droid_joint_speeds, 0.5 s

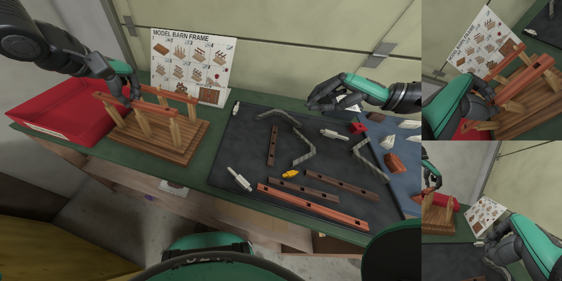R joints -36 65 50 117 -49 47 140, 439 -321 201, 30 56 -77, 71 41 57, 0, tips 15 36 122, 24 50 126, 6 49 125, -10 43 57, -22 42 52. L joints 113 68 -92 126 73 -67 33, 484 185 204, 11 12 -99, -89 45 -5, 15, tips 14 -35 126, 21 -65 127, 3 -65 128, -10 -40 66, -21 -39 60. Torso joints 239. Base. Camera 137 -7 444, 62 -6 -78, -8 -100 1

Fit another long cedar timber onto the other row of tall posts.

[0.00, 0.00, 0.00, 0.00, 0.00, 0.00, 0.00, 1.00, 0.003, 0.024, -0.008, -0.004, -0.013, -0.006, 0.000, -0.010, -0.009, 0.000, -0.001, -0.003, 0.001, 0.000, -0.002, -0.01, -0.02, 0.00, 0.02, -0.03, 0.00, 0.04, 1.00, 0.000, 0.000, 0.000, 0.000, 0.000, 0.000, 0.000, 0.000, 0.000, 0.000, 0.000, 0.000, 0.000, 0.000, 0.000, 0.000, 0.000, 0.000, 0.000]
